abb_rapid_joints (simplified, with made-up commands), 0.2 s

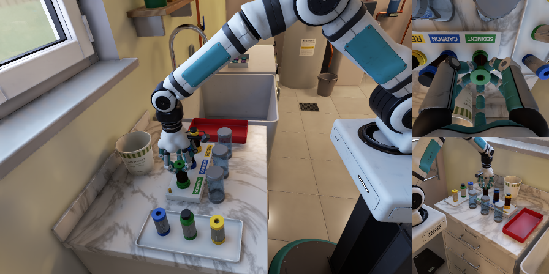R joints 0 39 88 0 53 -30, 662 -4 124, 0 0 -100, 87 50 0, 33, tips 0 -24 145, 23 -7 146, 14 19 146, -14 20 145, -23 -8 146. Torso joints 846. Base. Camera 479 557 650, 12 -80 -59, -99 -9 -8
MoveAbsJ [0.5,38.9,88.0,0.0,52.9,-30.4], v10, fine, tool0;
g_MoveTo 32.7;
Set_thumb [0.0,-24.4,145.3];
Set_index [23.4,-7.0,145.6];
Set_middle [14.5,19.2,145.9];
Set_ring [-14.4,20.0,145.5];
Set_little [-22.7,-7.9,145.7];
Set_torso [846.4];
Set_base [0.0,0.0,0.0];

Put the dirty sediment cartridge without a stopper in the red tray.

MoveAbsJ [0.5,38.8,88.0,0.0,53.0,-30.4], v10, fine, tool0;
g_MoveTo 18.2;
Set_thumb [0.0,4.8,126.2];
Set_index [-15.7,4.3,114.5];
Set_middle [-11.0,-14.7,112.5];
Set_ring [9.5,-13.8,114.1];
Set_little [16.2,6.0,113.8];
Set_base [-0.1,0.0,0.0];
